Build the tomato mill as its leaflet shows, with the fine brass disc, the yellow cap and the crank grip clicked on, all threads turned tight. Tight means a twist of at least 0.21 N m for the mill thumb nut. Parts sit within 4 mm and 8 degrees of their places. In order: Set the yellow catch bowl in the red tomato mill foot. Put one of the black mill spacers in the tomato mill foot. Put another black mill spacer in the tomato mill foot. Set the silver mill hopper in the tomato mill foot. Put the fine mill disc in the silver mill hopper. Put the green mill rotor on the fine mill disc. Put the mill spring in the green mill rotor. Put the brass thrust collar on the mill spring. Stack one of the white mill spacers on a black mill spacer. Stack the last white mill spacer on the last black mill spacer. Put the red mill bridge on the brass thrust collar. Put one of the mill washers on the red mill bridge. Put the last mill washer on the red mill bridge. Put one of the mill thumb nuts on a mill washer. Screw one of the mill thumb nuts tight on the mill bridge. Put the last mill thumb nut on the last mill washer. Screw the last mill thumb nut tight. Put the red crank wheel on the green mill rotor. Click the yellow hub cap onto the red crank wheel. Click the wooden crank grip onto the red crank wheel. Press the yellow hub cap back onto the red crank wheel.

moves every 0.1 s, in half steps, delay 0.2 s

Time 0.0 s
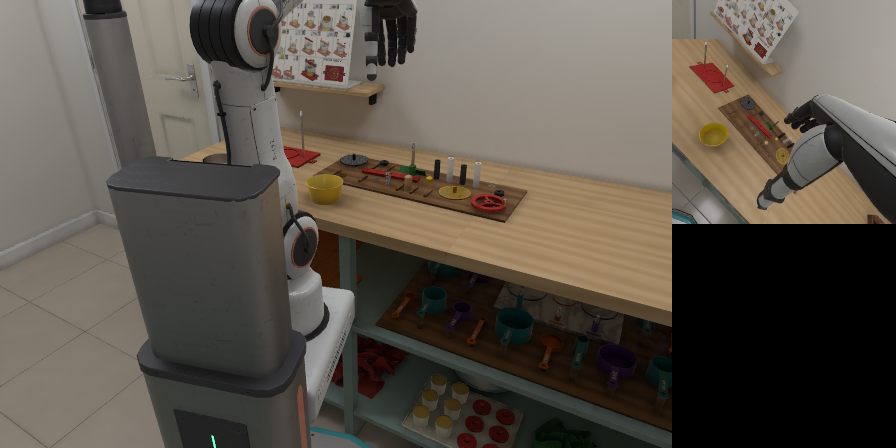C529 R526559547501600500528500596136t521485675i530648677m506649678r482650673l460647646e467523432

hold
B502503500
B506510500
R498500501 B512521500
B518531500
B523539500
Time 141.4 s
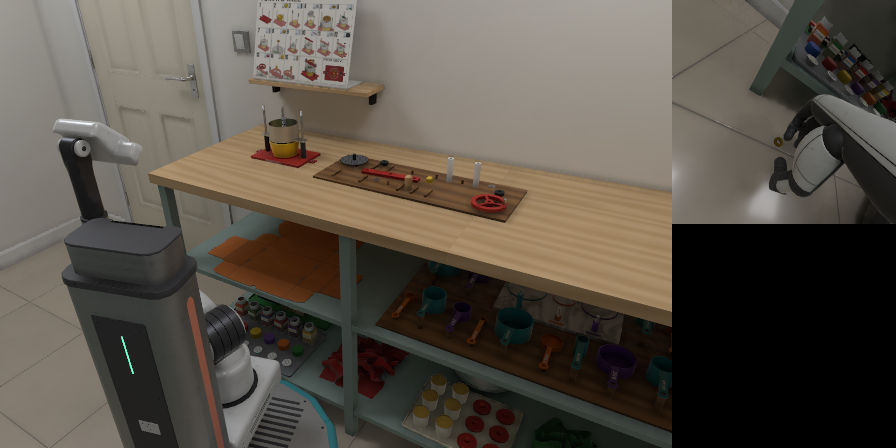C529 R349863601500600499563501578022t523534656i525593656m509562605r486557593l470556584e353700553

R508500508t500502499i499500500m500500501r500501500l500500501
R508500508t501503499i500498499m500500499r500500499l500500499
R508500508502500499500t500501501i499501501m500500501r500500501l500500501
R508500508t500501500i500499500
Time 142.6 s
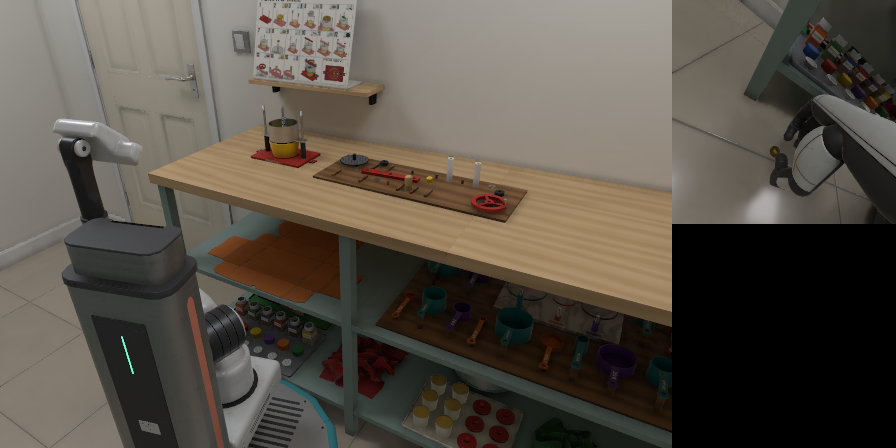C529 R354865606501600501563499578015t524541655i525593656m509562605r486557594l470556584e356702556

R503508503
R502508504
R503508501
R502510499
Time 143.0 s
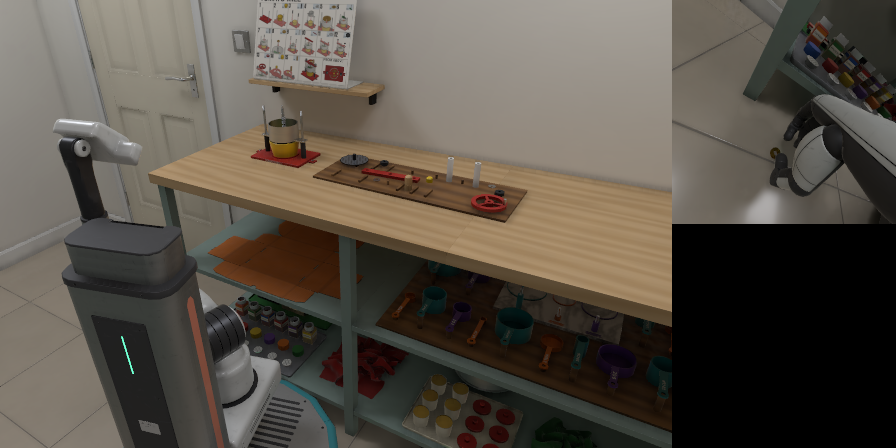C529 R355866607502600501563498578015t524541655i525593656m509562606r486557594l470556584e356704557

R500506500
hold
hold
hold
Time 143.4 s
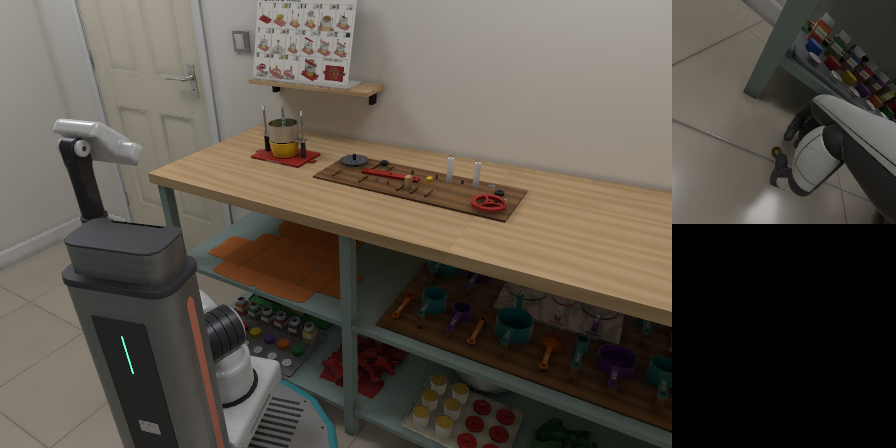C529 R355868607502600501563498578015t524541655i525593656m509562606r486557594l470556584e356706557

R500510500
R499524498
R501528497500502500500
R499524498
R500512500500500500500
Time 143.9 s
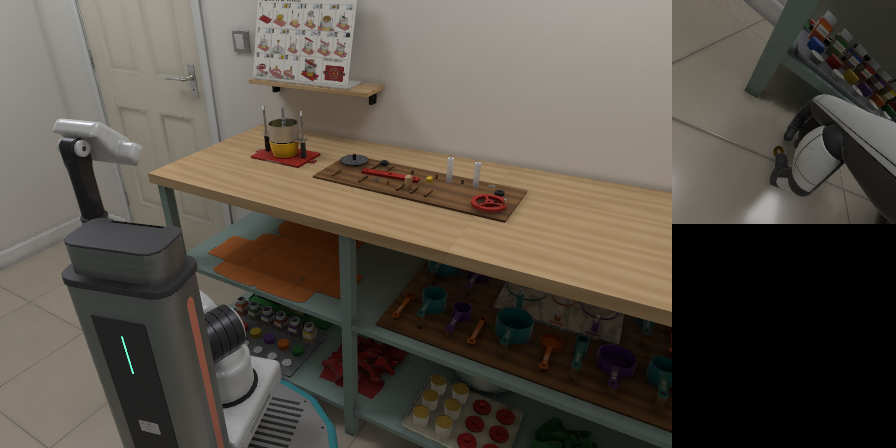C529 R355871607502600501563498578015t524541655i525593656m509562606r486557594l470556584e356709557

hold
hold
R500498500
hold
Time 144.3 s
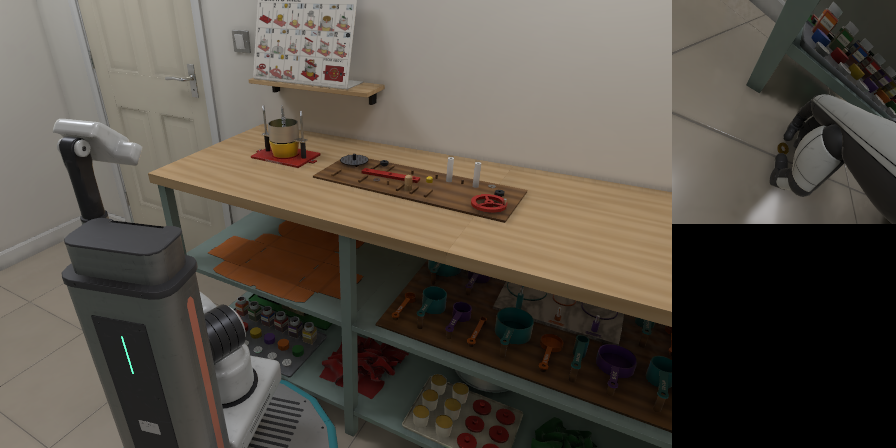C529 R355874607502600501563498577015t524541655i525593656m509562606r486557594l470556584e356712557

hold
hold
R498498501
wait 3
R500500500
R500502500
hold
